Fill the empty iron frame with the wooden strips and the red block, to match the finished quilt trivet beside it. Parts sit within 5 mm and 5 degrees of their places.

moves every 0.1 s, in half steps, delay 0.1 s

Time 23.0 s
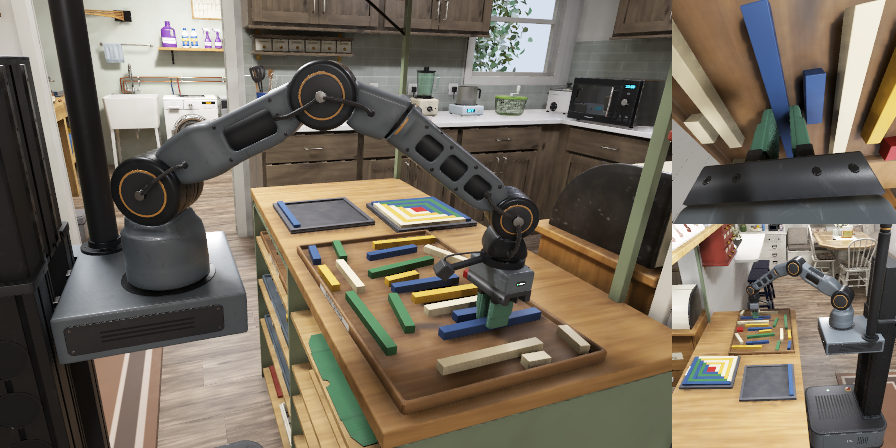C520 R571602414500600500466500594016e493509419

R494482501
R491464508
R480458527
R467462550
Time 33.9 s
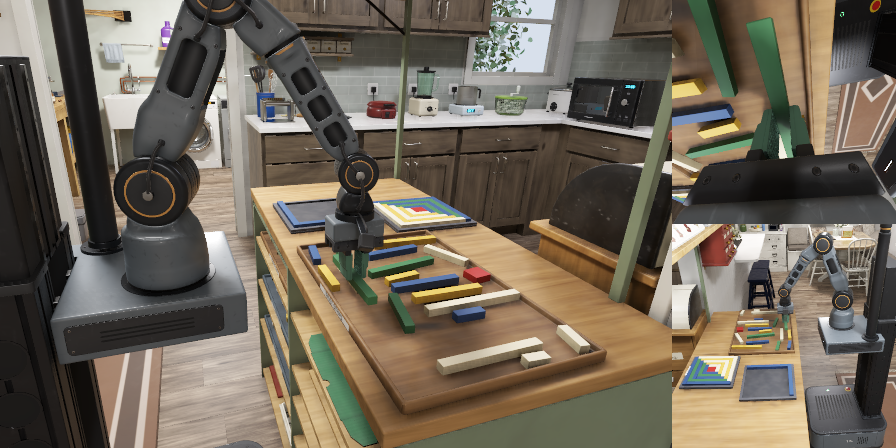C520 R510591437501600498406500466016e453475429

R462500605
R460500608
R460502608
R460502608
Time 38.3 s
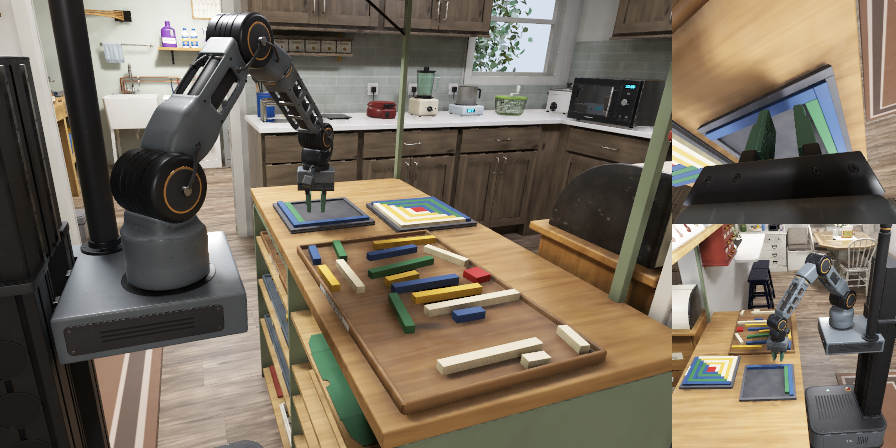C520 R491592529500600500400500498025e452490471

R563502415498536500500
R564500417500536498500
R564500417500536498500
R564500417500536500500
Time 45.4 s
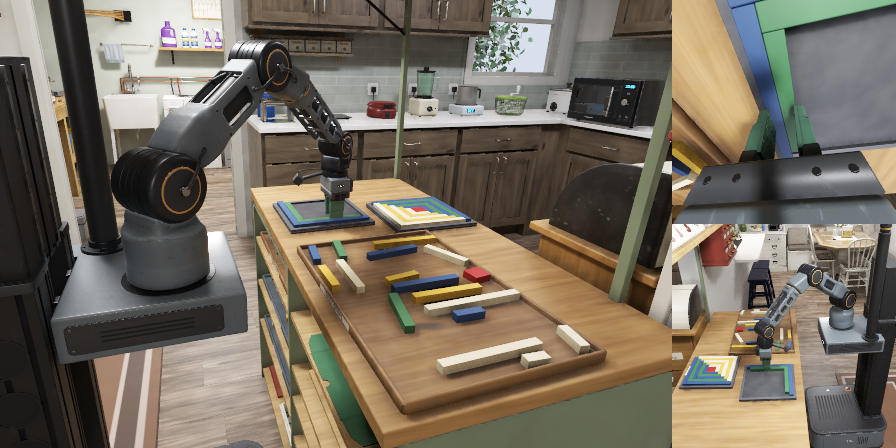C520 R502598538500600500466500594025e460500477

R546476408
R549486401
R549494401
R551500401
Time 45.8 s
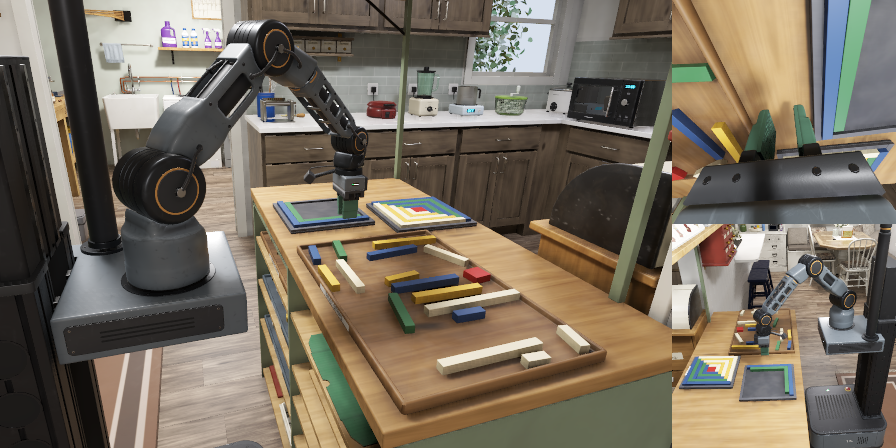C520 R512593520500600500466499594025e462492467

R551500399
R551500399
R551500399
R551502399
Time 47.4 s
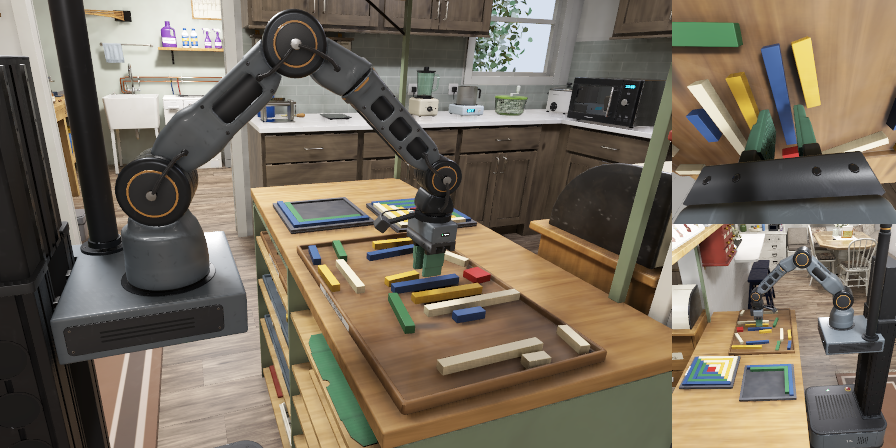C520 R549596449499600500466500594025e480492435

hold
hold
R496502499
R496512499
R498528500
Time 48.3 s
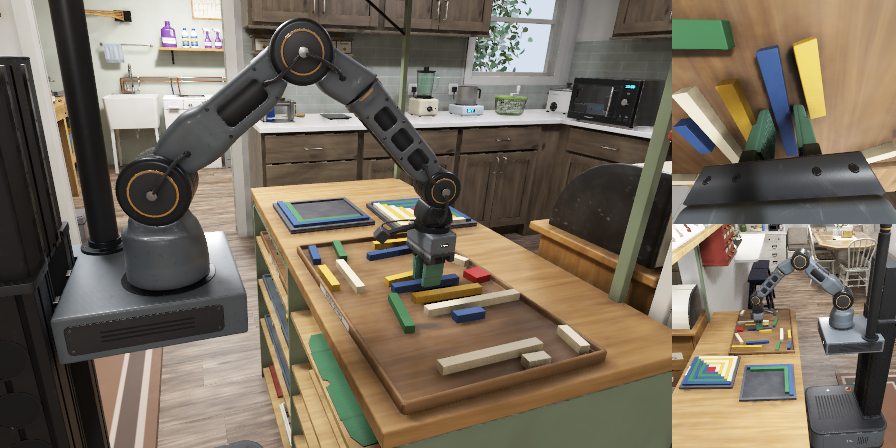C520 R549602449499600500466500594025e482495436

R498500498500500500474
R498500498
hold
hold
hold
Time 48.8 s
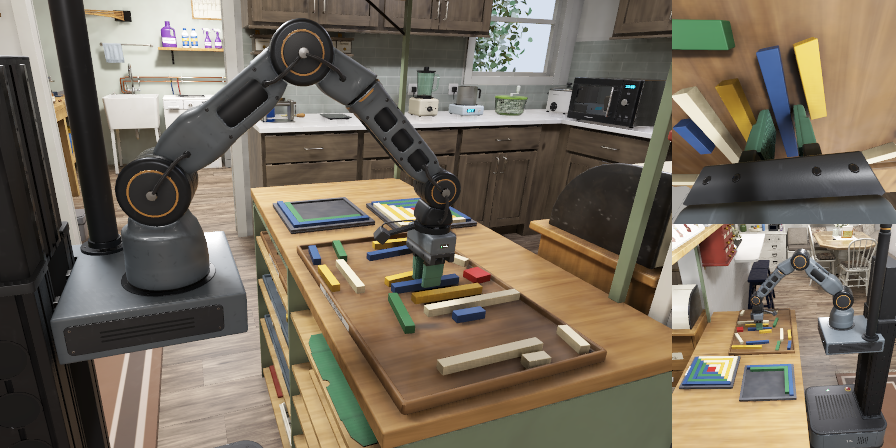C520 R549602449499600500466500594022e482495436

hold
R496498499
R494482501
R493466505
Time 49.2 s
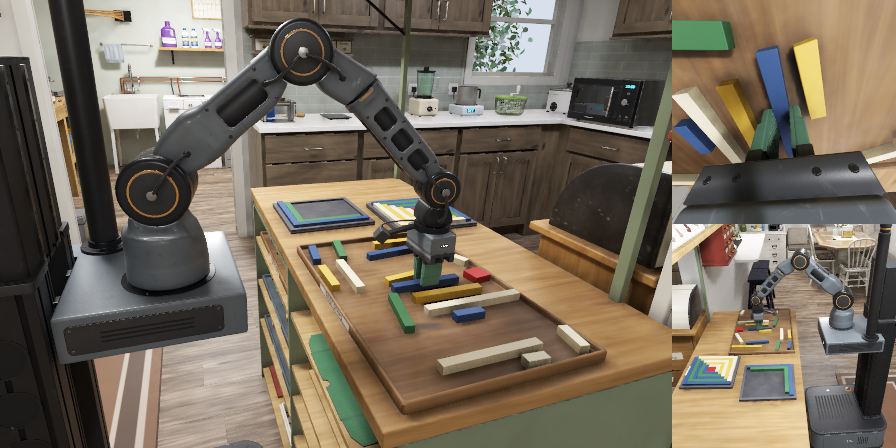C520 R549601449499600500466500594016e482495436

R479460524500488500500
R465462546500476500500
R450472569500470500500
R440482582500468500500
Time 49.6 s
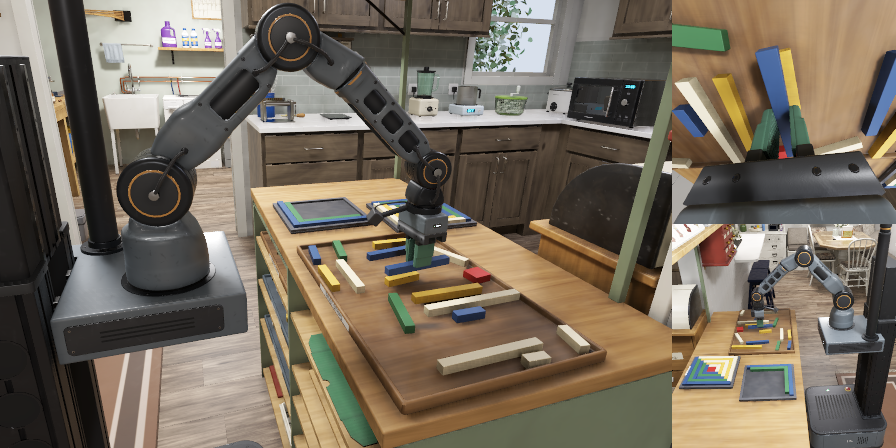C520 R544593456500600500456500590016e477490437

R437492587500466500500
R437498587500466500500
R435500587500466500500
R435502587500466502500
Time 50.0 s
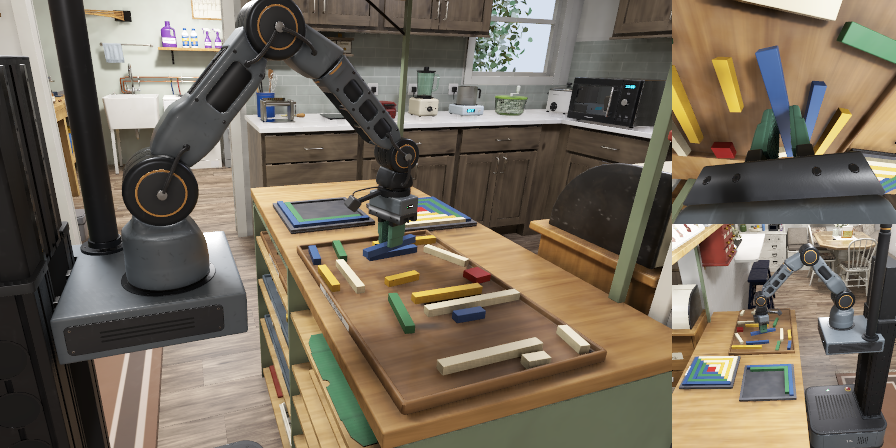C520 R531591475500600499435501576016e469486445

R437502587502466502500
R437502587502466500500
R437500587502468500500
R435500587500466500500
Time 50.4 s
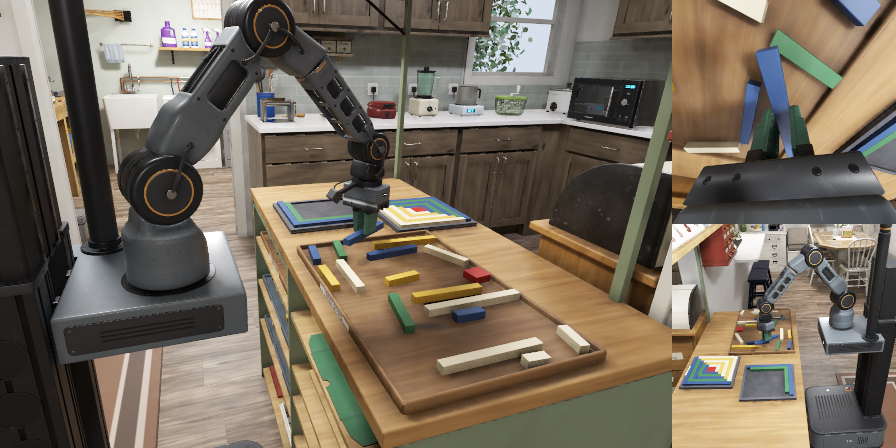C520 R518591494500600499418500557016e464485453

R437500587500466500500
R437500587500468500500
R437502587500466502500
R437502587502466502500
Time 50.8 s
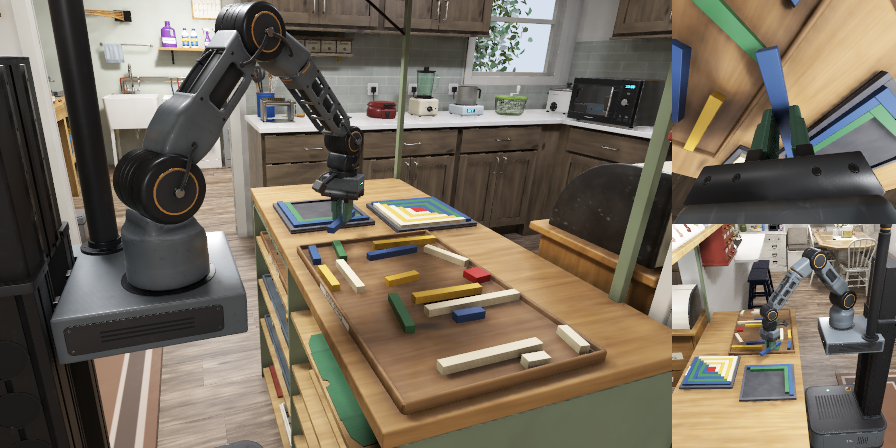C520 R505591513500600499406501535016e458486461

R437502587502466500500
R437500585500468500500
R437500587500466500500
R437502587502466500500
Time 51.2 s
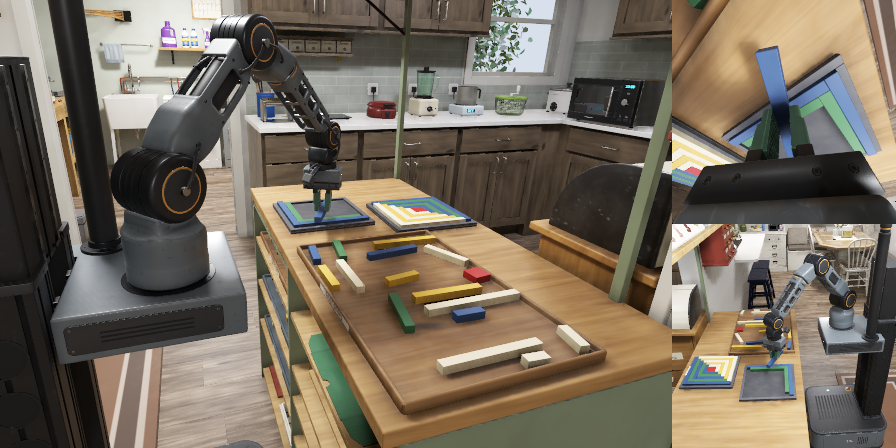C520 R492591533500600499401500511016e454490471

R440504582502466500500
R444506578500468500500
R453510562500468500500
R465516546502468500500
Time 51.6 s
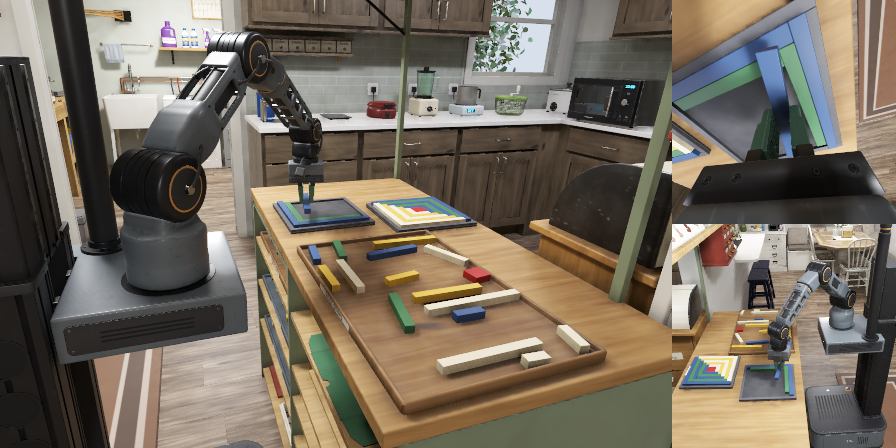C520 R480592550500600499401500485016e449497481

R479518524502472500500
R491518508500478500500
R498512500500488500500
hold
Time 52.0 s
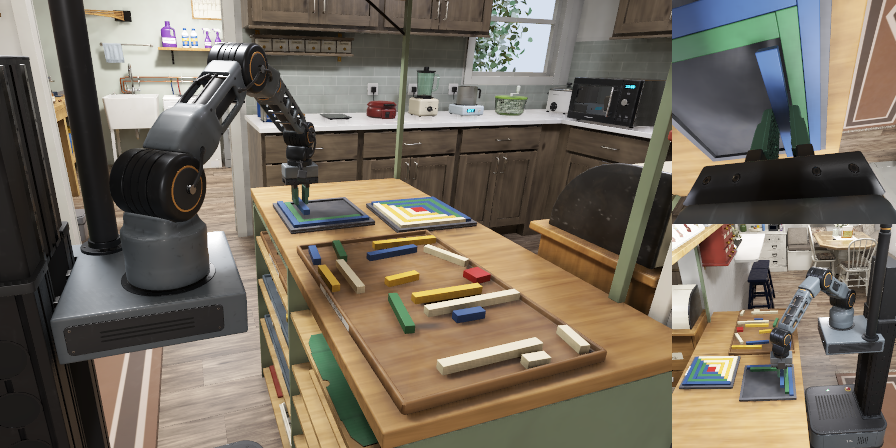C520 R477595555501600499406500467016e447502485

hold
hold
R497514496
R495526497
R495526493
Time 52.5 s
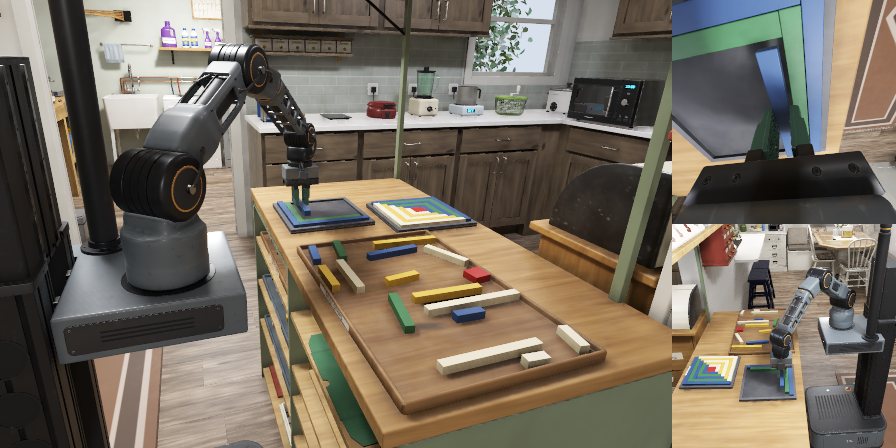C520 R477597555500600500406500466016e448503486

R494516489500500500510
R494508491500500500506
R497504496500500500509
R498502500
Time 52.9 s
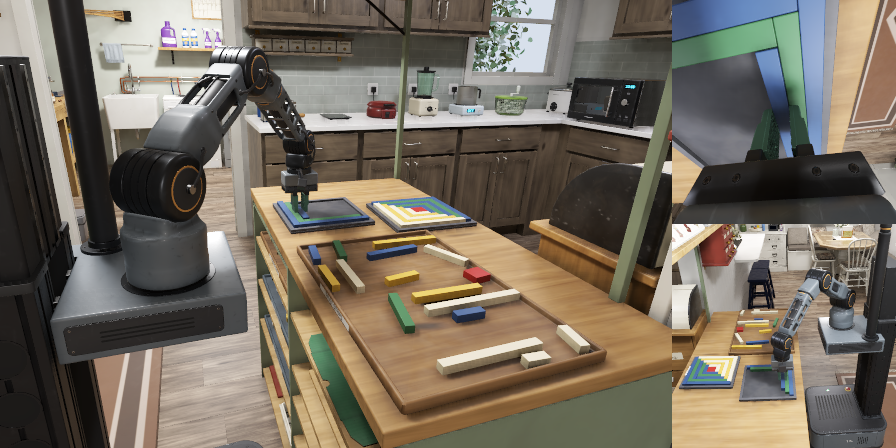C520 R476600554500600499406500466016e448503486

hold
hold
R497500496
R504488489
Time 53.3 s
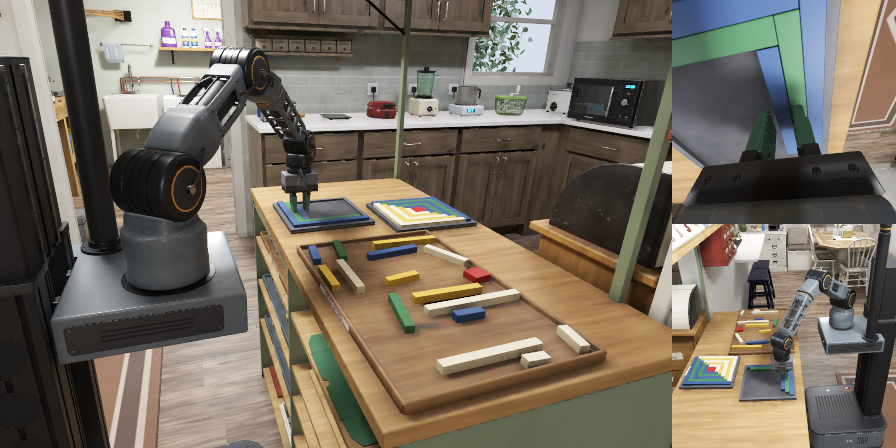C520 R476601554500600499406500466025e448504486

R513472480500502500500
R527466465500514500500
R541470451500526500500
R551478439500532500500
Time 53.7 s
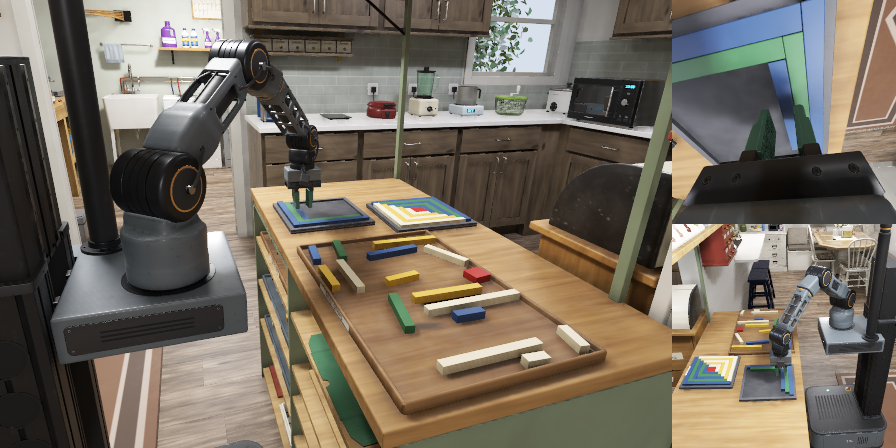C520 R480596550500600499404500470025e449500483

R556486434500536500500
R556494432500538500500
R556500432500538498500
R556502434500538498500
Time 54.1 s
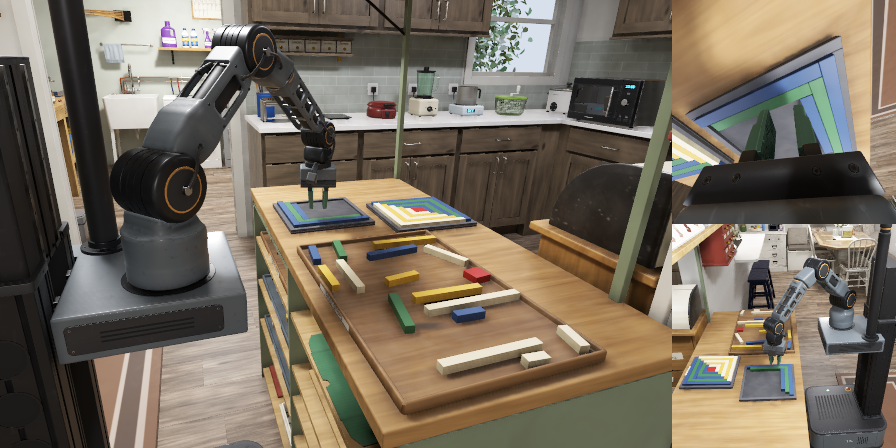C520 R492592537500600500400500496025e453493475

R556500434500538500500
R554500435500538500500
R554500435498538500500
R556502432498538500500
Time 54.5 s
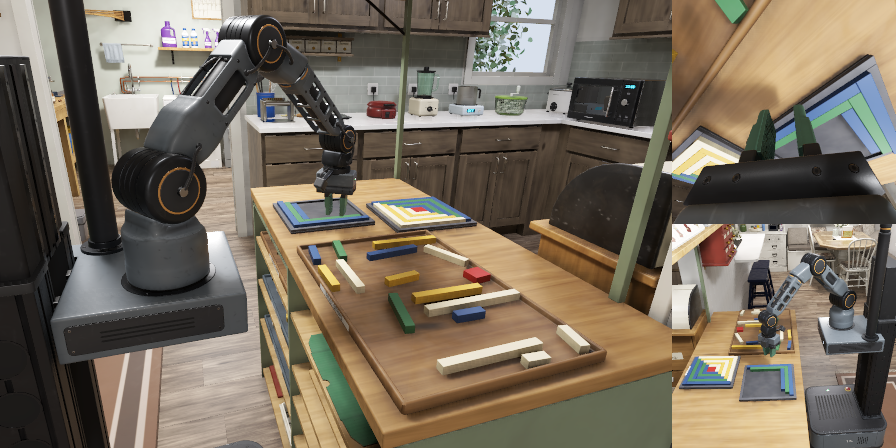C520 R504592523500600500403500524025e459491468

R558502432500538500500
R556500432500538498500
R554500435500536498500
R556500434500536500500
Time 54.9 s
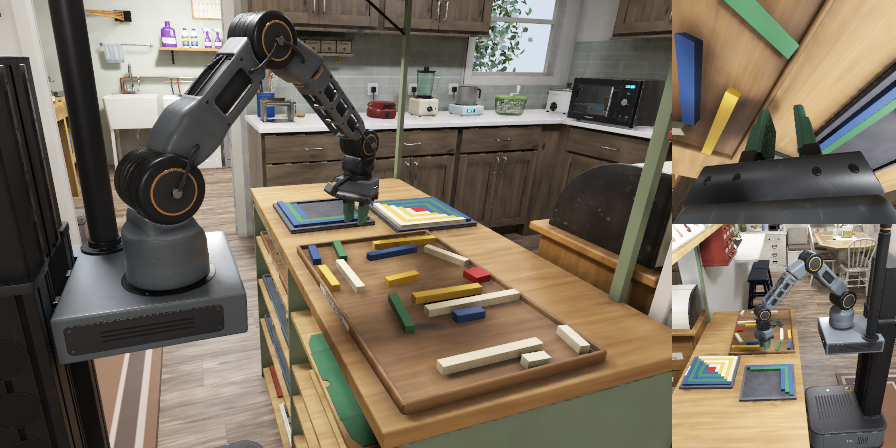C520 R517592509499600500414500551025e464490461

R556500434500538500500
R553502437498538498500
R549506441498538498500
R539512451500536500500
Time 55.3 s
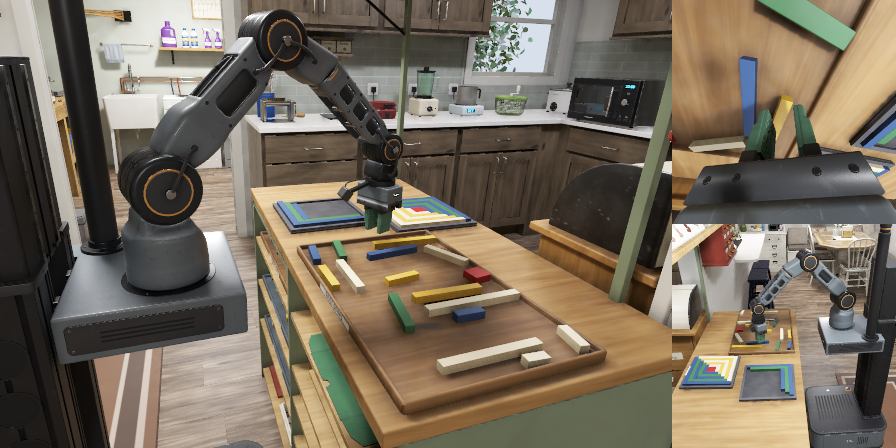C520 R529592495500600500431500573025e469490455

R529516463500536500500
R515518479500532500500
R505516491500524498500
R498510498500512498500
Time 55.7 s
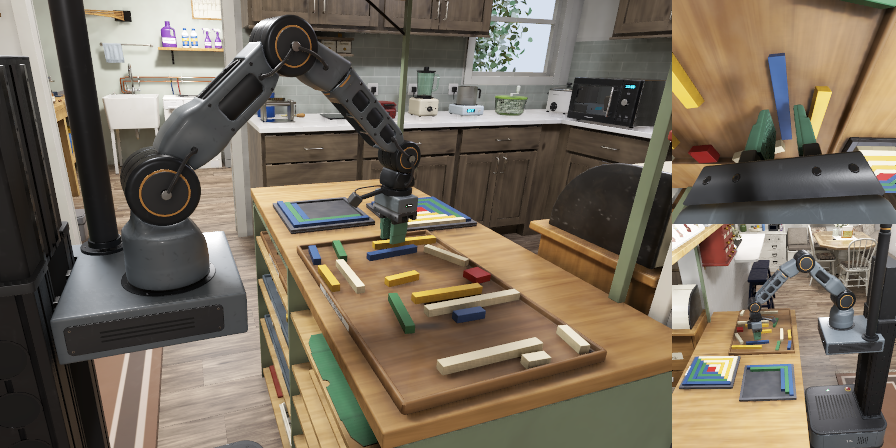C520 R536595487499600500453500588025e474492452

R496504501500504500500
hold
hold
R498518498
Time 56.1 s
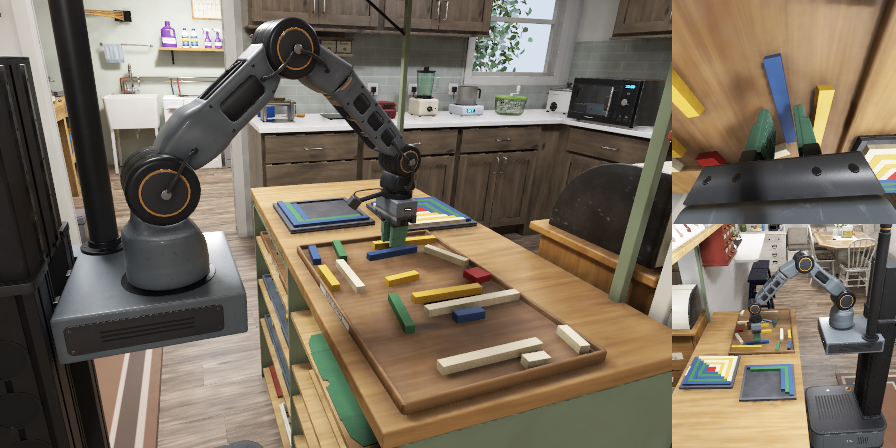C520 R536597487499600500458500591025e475493453

R498534498
R496528499
R496512499
hold
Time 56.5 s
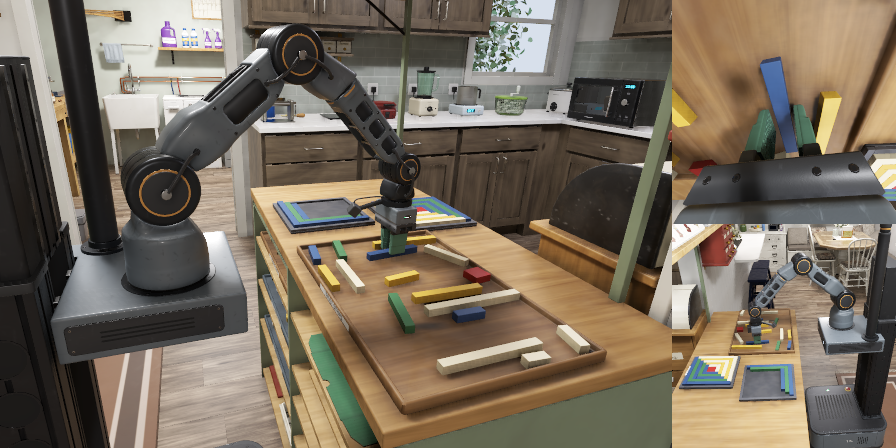C520 R536602487499600500458500591025e476495454

hold
R498500498500500500474
hold
hold
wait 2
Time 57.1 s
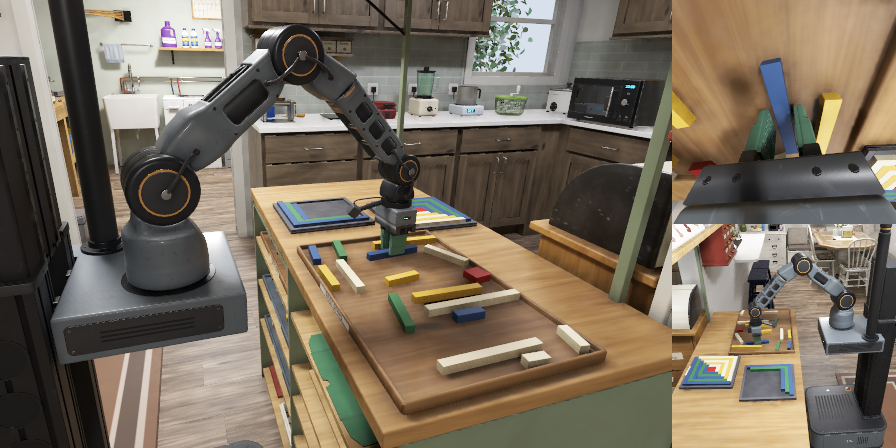C520 R536602487499600500458500591025e477495454

hold
R496498499
R496482501
R493466507
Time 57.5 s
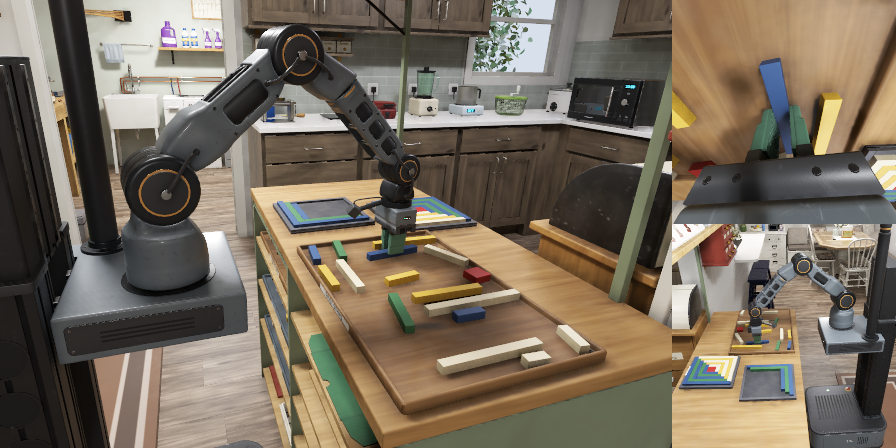C520 R536602487499600500458500591016e476495454

R482458525
R467462546500502500500
R454472568500504500500
R445484584500504500500
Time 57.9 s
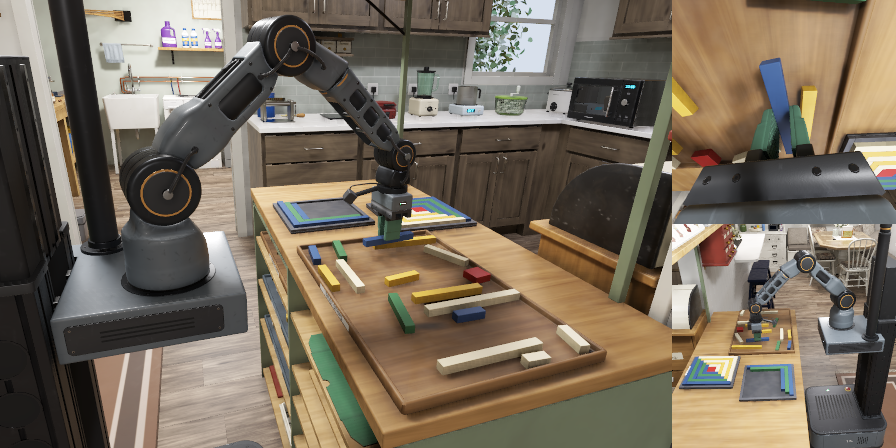C520 R533594492499600500458500591016e472492454

R441494588
R439498589500502500500
R441500586500504500500
R439502589502504500500
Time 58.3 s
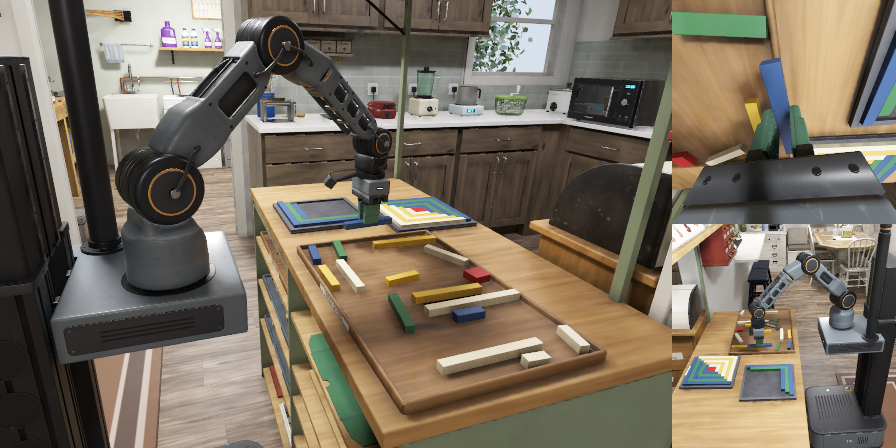C520 R521591511499600499460500592016e466492462

R439502589502504500500
R441500586
R444502582500504500500
R448506579
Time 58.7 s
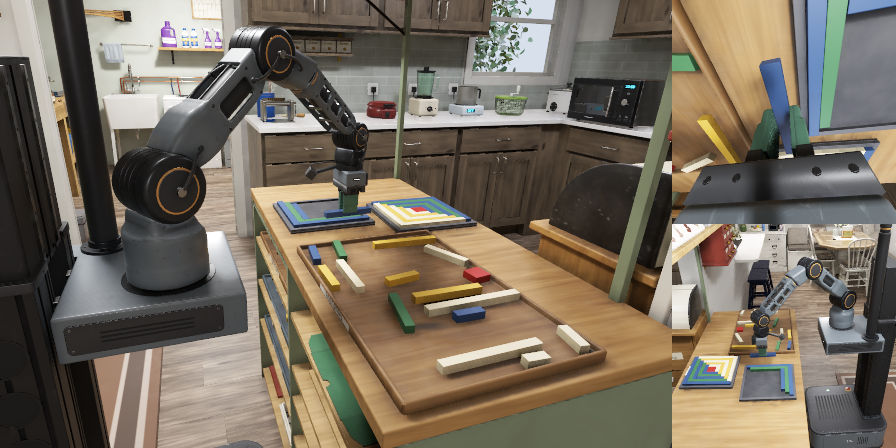C520 R509591530500600500463500593016e461496472

R456512564500504500500
R465516546
R479518524502502500500
R491518508502502500500
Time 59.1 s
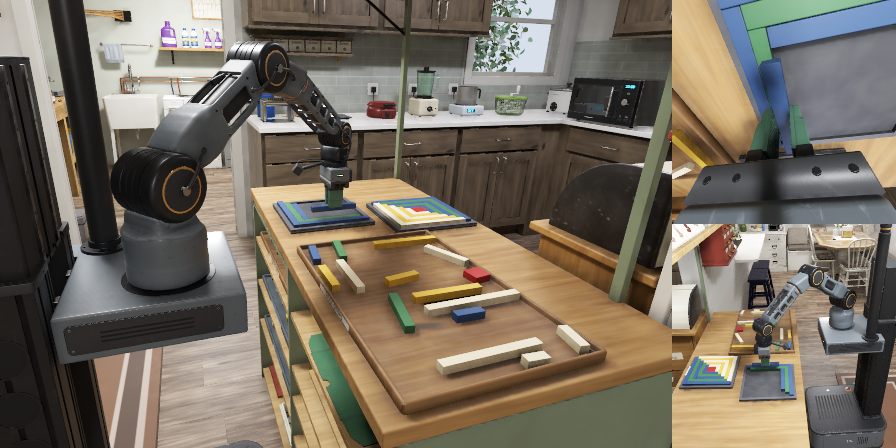C520 R500593545500600499465501594016e458502480

R498512500
hold
hold
hold
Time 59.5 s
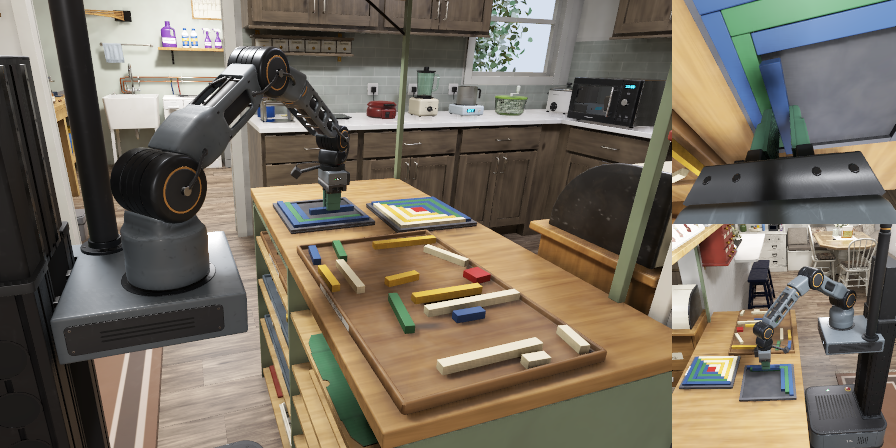C520 R500596546500600500466500594016e458503481

R497514496
R497526494
R494526491
R492516489500500500510
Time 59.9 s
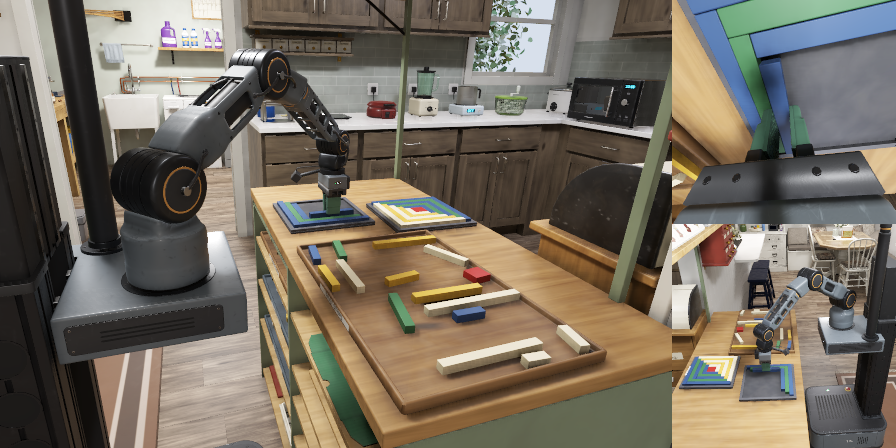C520 R499599546500600500466500594016e459504482

R495508493500500500506
R497504496500500500509
R498502498
hold
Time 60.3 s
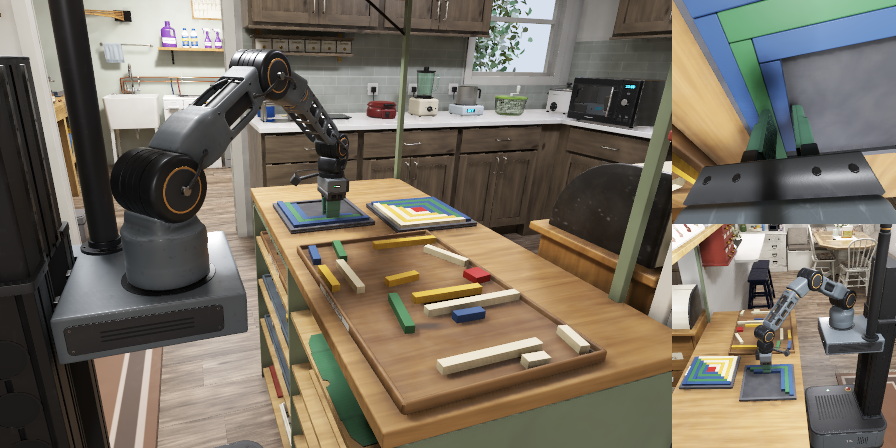C520 R499601545499600500466500594022e459505482

hold
R497498496
R502486486
R505472469500498500500
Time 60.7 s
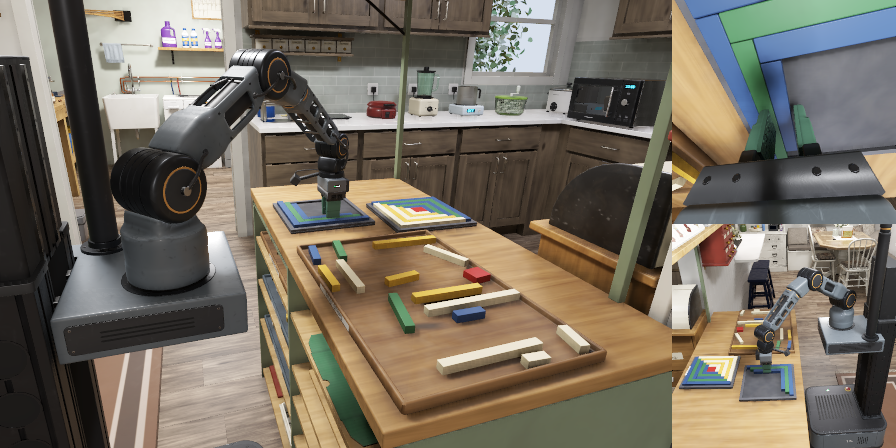C520 R499600545499600500466500594025e459504482

R513468441500490500500
R519470418500478500500
R525478401500472500500
R526486395500470500500
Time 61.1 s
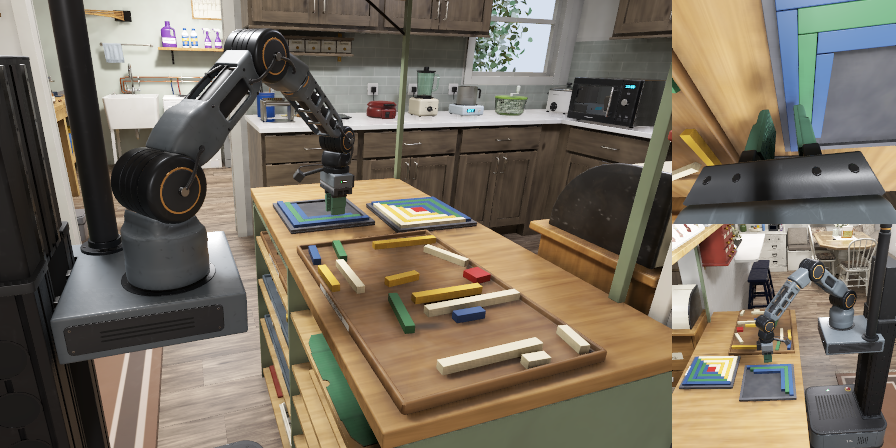C520 R503594531499600500456500590025e459496474

R527494390500468500500
R529498390500468500500
R529500390498468500500
R527500390498468498500
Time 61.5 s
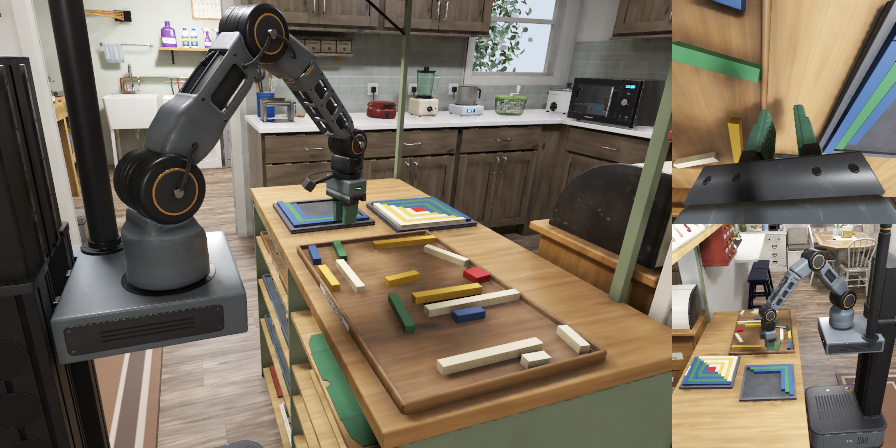C520 R509592508499600500436499577025e460487461

R527502390500468498500
R527502390500466500500
R529500390498466500500
R529500390498468498500
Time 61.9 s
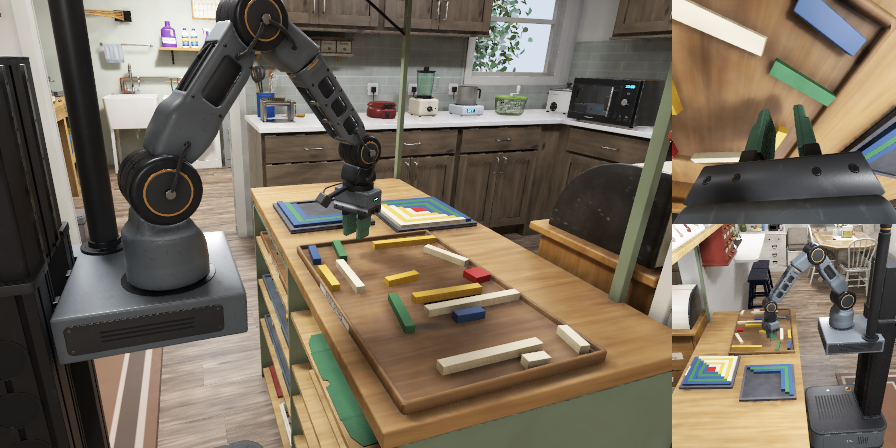C520 R515592484499600500419499559025e461482450

R529500390500468498500
R527502390500468500500
R527502392498470500500
R529500390498468500500
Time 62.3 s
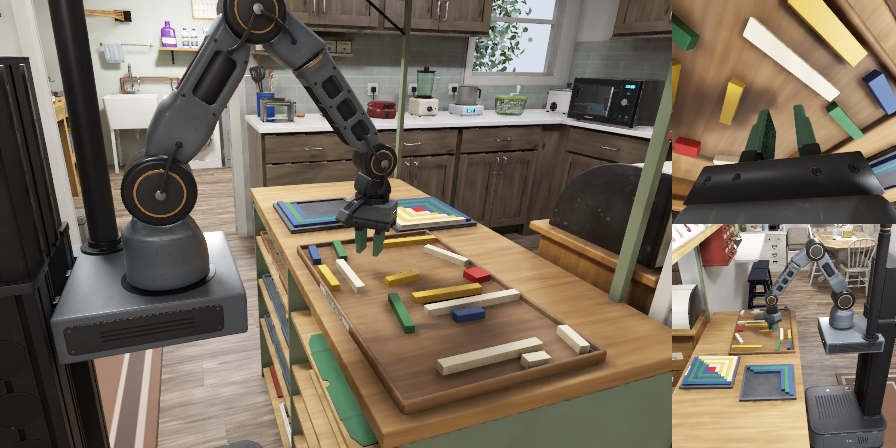C520 R522592461500600500408500538025e463480440

R529500390498468498500
R529502390500468498500
R528504394500468500500
R527506401498468500500
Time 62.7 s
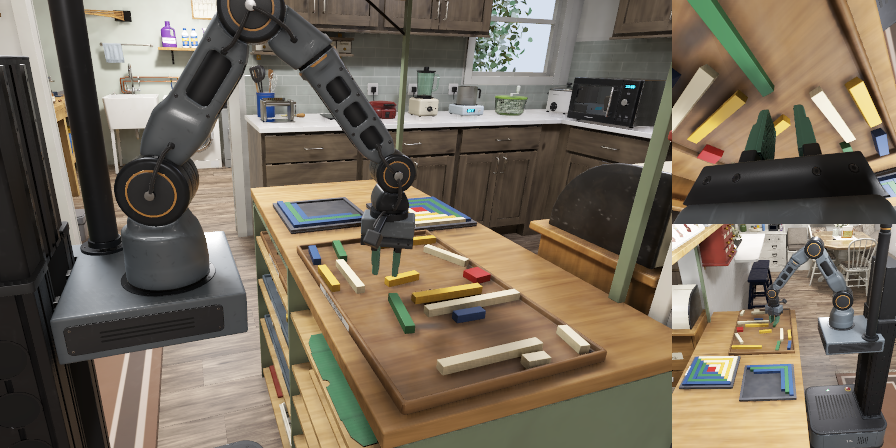C520 R528592438500600500401500515025e465480431

R521510418498468498500
R517514439500468498500
R509518466500474500500
R504518485498480500500
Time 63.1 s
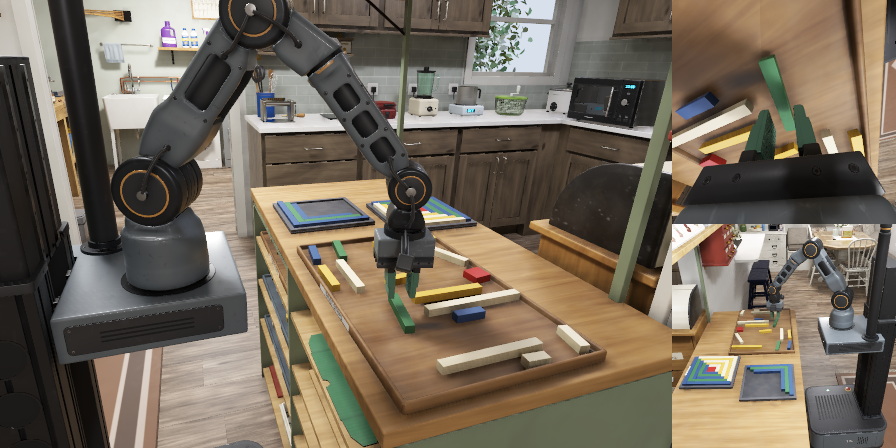C520 R532595422500600500400500492025e469482424

R499512496498488500500
hold
hold
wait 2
R498518500
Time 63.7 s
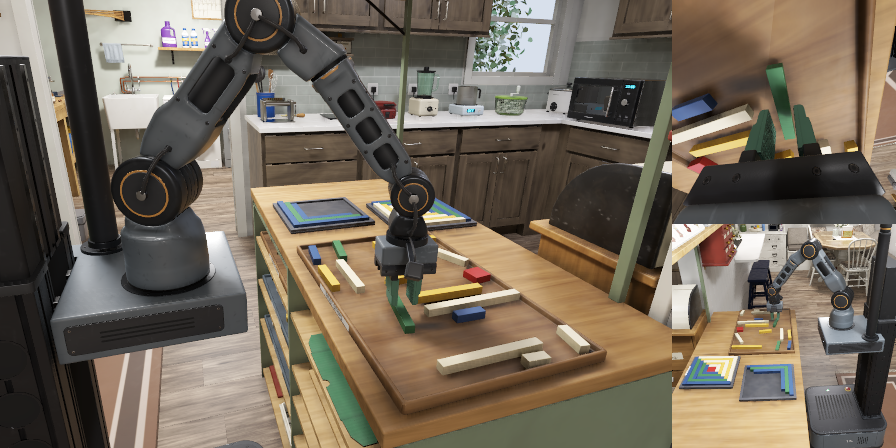C520 R533597421500600499401500485025e471484423

R496534501
R496530499
R498514498
hold
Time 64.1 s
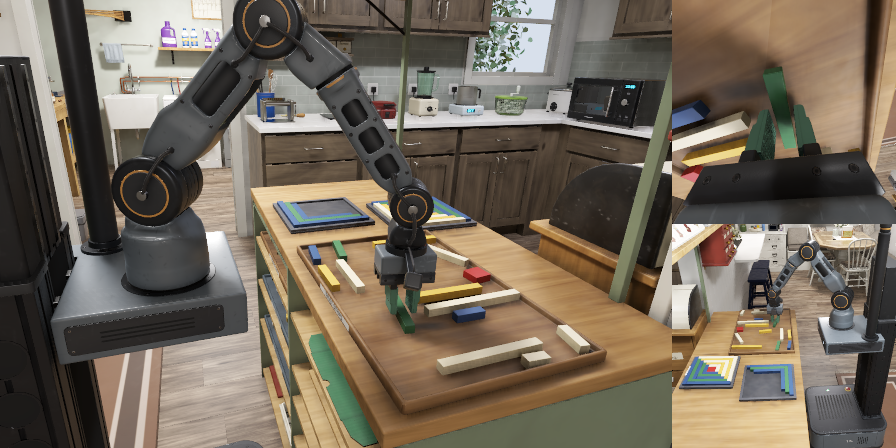C520 R533601421500600499401500485025e474486423

hold
R498500498500500498474
hold
hold
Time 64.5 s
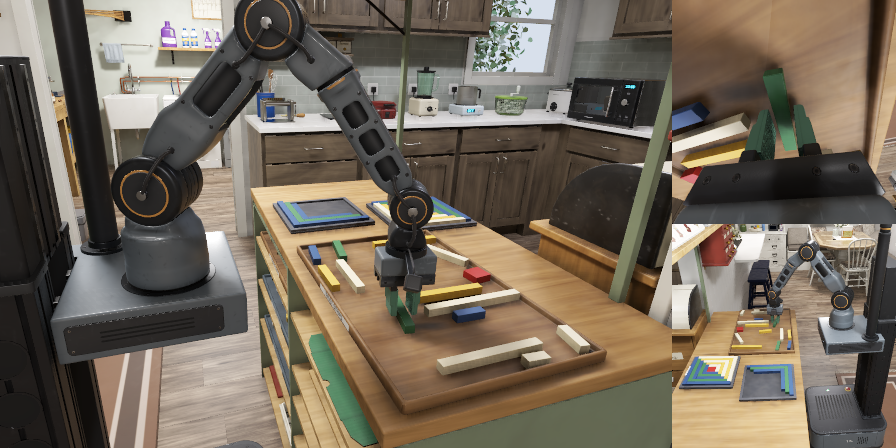C520 R533602421500600499401500485025e474486423

hold
hold
hold
R496498501
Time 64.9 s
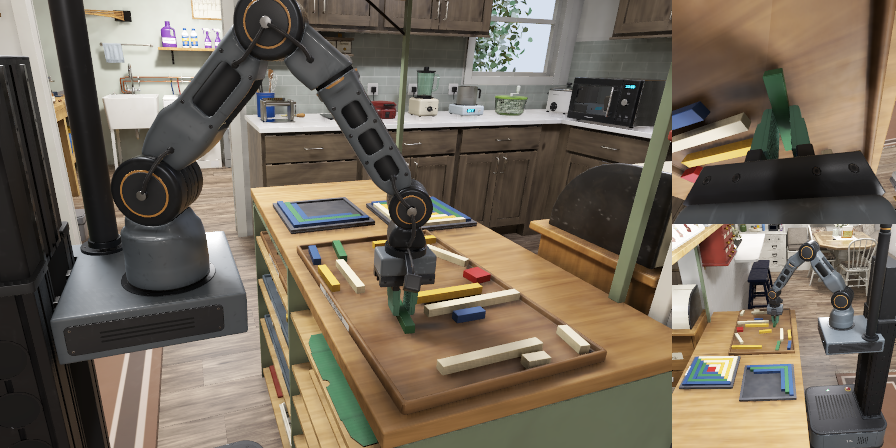C520 R533602421501600499401500485016e474486423

R496484503
R493466507
R486458527500498500500
R476462552
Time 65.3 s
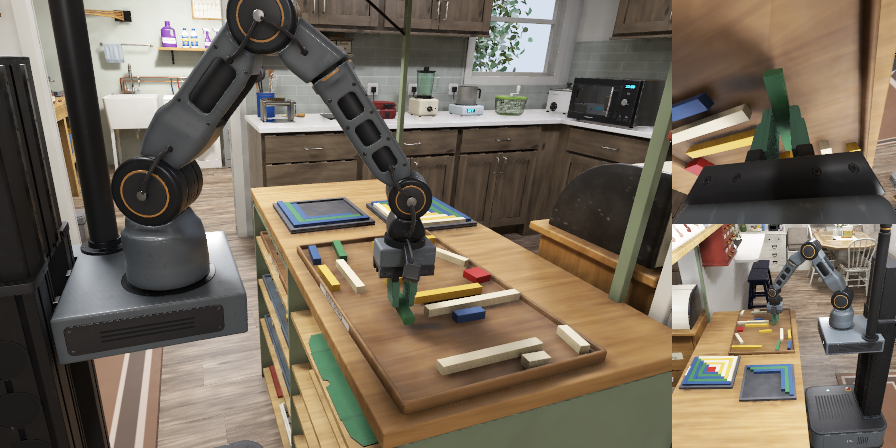C520 R532597423501600499401501485016e471484423

R466474580500496500500
R461484595
R458492602502496502500
R456498604502496502500
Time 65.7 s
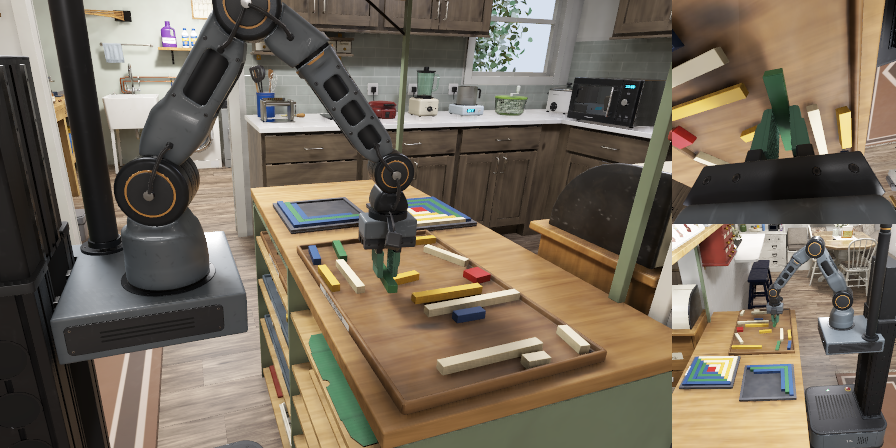C520 R525591440501600498402501482016e464479430

R456502604502496500500
R456502604502496500500
R458500602500496500500
R458502602500496502500
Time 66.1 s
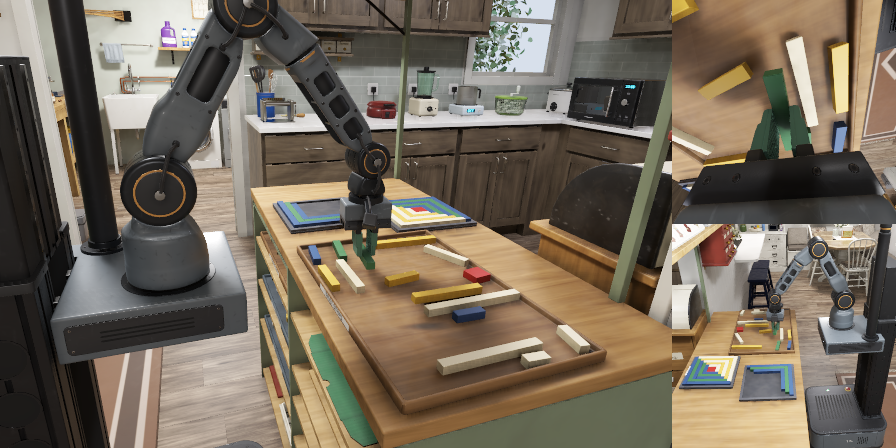C520 R517591463501600499402501479016e460478438

R458502602502496502500
R458502604502496500500
R456502604502496500500
R456502606
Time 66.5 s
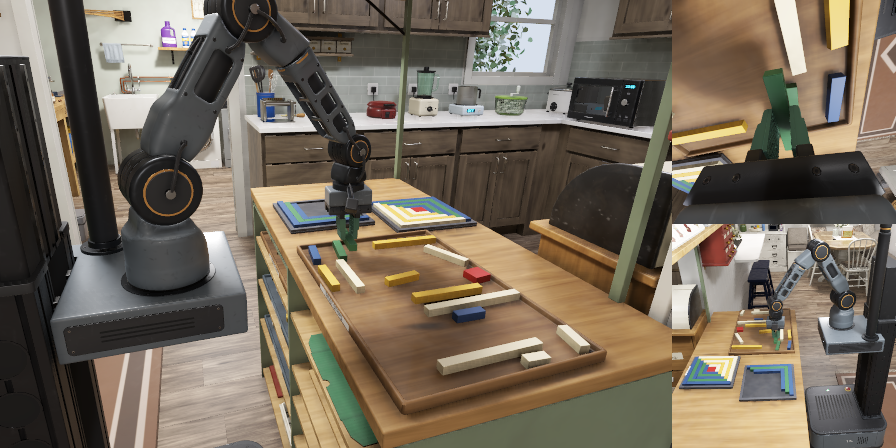C520 R508591485501600499403500476016e457479447

R458500604500496500500
R456502604500496500500
R456502604502496500500
R458502604502496502500
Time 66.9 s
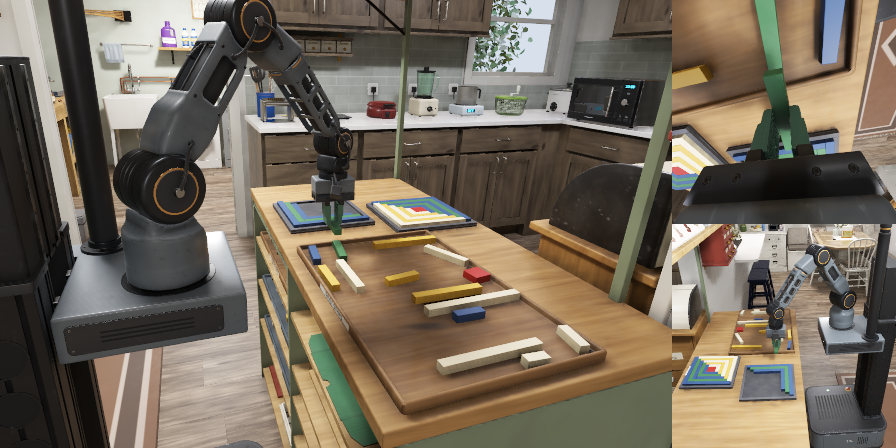C520 R500591508501600499403500474016e455483458

R458502602
R458502604500496500500
R456502604
R458502602502496500500
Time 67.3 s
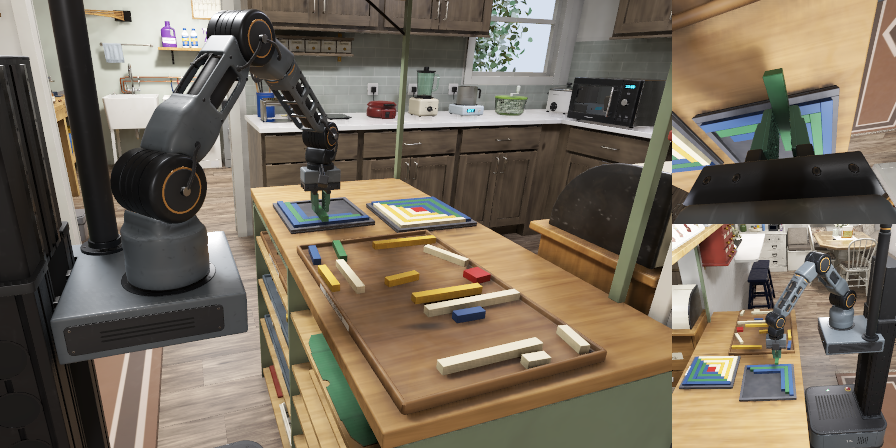C520 R491591530500600499404500471016e453489469

R459504598502496500500
R462506591502496500500
R469512574502496500500
R476516554502496500500
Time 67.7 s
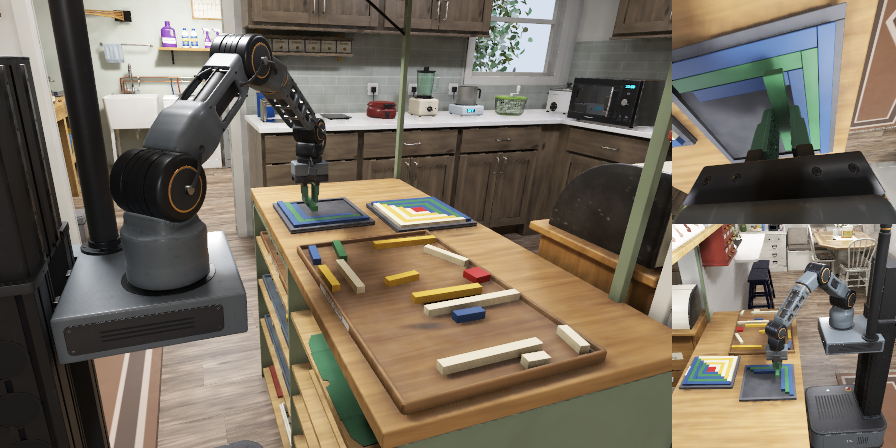C520 R483592551501600499405500468016e450498481

R484520529
R493520509500498500500
R498512500
hold
